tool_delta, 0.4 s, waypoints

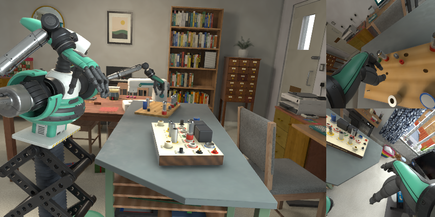R -231 146 753, 1 100 0, 99 -1 -15, 96, tips 15 -12 123, 21 106 124, 4 106 125, -13 107 122, -28 104 102. L -14 318 1723, 1 100 -1, -99 1 -13, 6, tips 15 -32 125, 15 -62 125, 6 -44 74, -10 -40 66, -21 -39 59. Base. Camera 433, 1 24 97, 100 -5 0

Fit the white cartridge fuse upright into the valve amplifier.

R500500500 L342495534501499456501t500500500i500500500m500500500r500500500l500500500 B500500500
